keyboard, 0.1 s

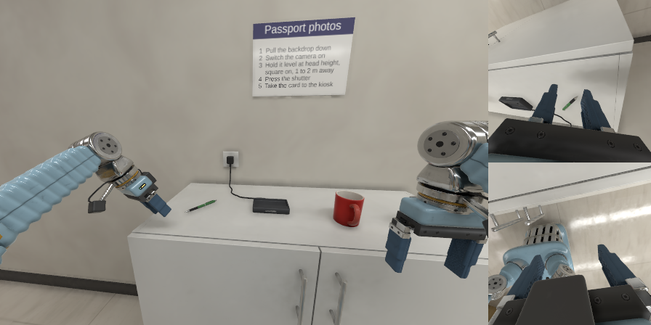R 335 252 251, 0 100 0, 99 0 -11, 94. L -252 249 446, 38 86 35, -82 14 55, 41. Camera 1200, 0 23 97, 100 0 0

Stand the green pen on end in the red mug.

R> d1 s1 L> d10 f2 w20 i3 e3
